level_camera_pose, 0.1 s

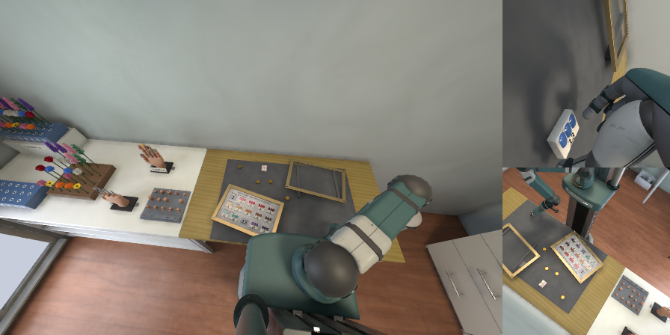R 460 932 197, 58 79 -17, 29 0 96, 36, tips 15 12 124, 15 82 126, 6 43 74. Base. Camera 967, 0 83 56, 100 0 0
R615733299558579483529500596036t500500500i500500500m500500500 B500500500

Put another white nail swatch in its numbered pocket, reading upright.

R615734299561578483526500596032t500505500i499495500
